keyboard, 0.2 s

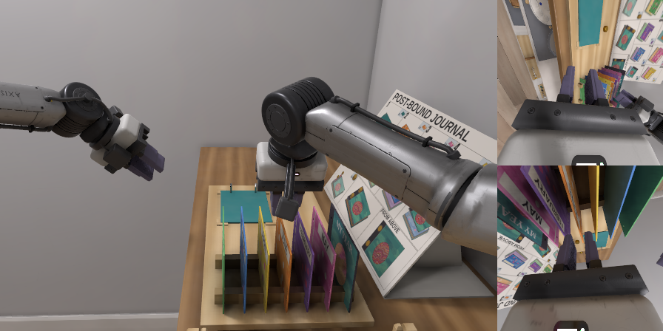R 65 294 572, -2 94 34, -100 0 -7, 17. L -174 301 720, 67 69 28, 74 -66 -14, 20. Base. Camera 452, 1 38 93, 100 -3 0

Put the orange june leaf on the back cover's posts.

R> d1 f2 s1 L> d1 f3 s5 i1 q2 l6
